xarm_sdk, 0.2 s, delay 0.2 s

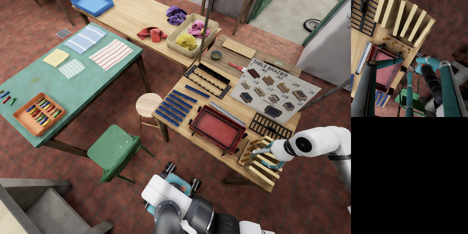R 416 -258 245, -1 4 -100, -100 7 1, 43, tips 0 -28 199, 24 14 200, -24 14 200. Base. Camera 102 23 971, 34 22 -91, 53 -85 -1
arm.set_servo_cartesian([416.2, -258.5, 245.2, 179.5, 2.1, -94.3])
arm.set_gripper_position(210)
arm.move_thumb(0.0, -28.1, 199.4)
arm.move_index(24.5, 14.0, 199.8)
arm.move_middle(-23.9, 14.3, 199.8)
base.move(0.0, 0.0, 0.0)

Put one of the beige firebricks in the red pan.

arm.set_servo_cartesian([417.3, -262.3, 246.6, 179.8, 0.3, -92.7])
arm.set_gripper_position(211)
arm.move_thumb(0.0, -28.0, 199.6)
arm.move_index(24.7, 14.0, 199.6)
arm.move_middle(-23.8, 14.3, 199.8)
base.move(0.0, -0.1, 0.0)
